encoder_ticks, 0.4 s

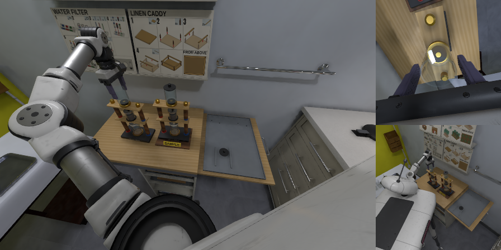R joints -39 106 85 58 78 103 102, 868 91 333, 0 0 -100, -84 55 0, 71. Torso joints 681. Base. Head -21 47. Camera 244 -29 673, 64 -24 -73, -36 -93 0
1609,3260,3010,2707,2941,3222,3204,71,681,0,0,2048,1809,2583

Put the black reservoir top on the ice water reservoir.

1616,3271,3006,2691,2937,3233,3210,72,681,0,0,2048,1809,2583
